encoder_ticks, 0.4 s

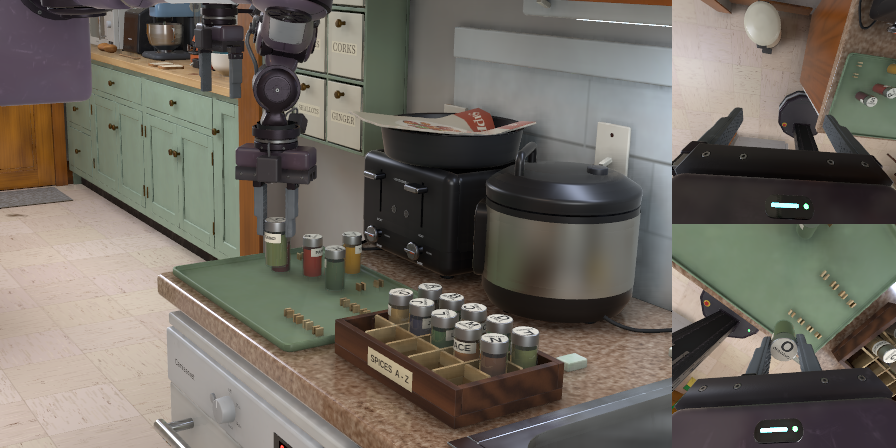R joints 93 62 -112 126 -73 -10 110, 354 -233 146, 0 0 -100, 67 -74 0, 33. L joints 124 41 -127 98 -74 23 142, 510 243 291, 0 0 -100, 0 -100 0, 110. Torso joints 932. Base. Camera -370 -1468 527, 54 80 -25, 83 -55 1
3111,2751,771,3481,1218,1933,3299,33,3462,2512,605,3160,1210,2312,3664,110,932,0,0,2048

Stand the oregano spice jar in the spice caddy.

3167,2913,747,3413,1198,1975,3075,22,3461,2511,604,3158,1210,2312,3663,110,932,0,0,2048
